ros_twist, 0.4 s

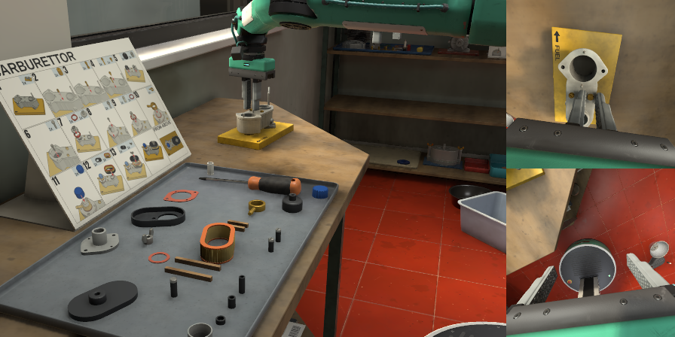R 487 -118 259, 0 0 -100, 0 -100 0, 110. L 747 99 85, 0 0 -100, 100 7 0, 16. Base. Camera -62 1171 404, 56 -75 -34, -80 -60 1

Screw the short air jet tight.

right_twist: {linear: {x: 0.000, y: 0.000, z: 0.000}, angular: {x: 0.00, y: 0.00, z: 0.00}}
right_gripper: {position: 0.110}
left_twist: {linear: {x: 0.001, y: 0.000, z: -0.001}, angular: {x: 0.00, y: 0.01, z: 0.06}}
left_gripper: {position: 0.000}
cmd_vel: {linear: {x: 0.000, y: 0.000}, angular: {z: 0.000}}
